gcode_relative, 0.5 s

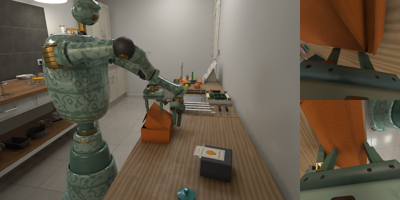R 442 20 134, 2 1 -100, -100 1 -2, 70. L 569 49 45, -1 -55 -83, 42 76 -50, 45. Base. Camera 651 -992 500, -22 94 -28, 98 22 -3

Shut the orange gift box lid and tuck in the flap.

T1 G91 G1 X-1.0 Y-0.6 Z-20.2 A-0.1 B-6.1 C0.0 S69.5
T2 G91 G1 X0.0 Y0.0 Z0.0 A0.0 B0.0 C0.0 S45.2
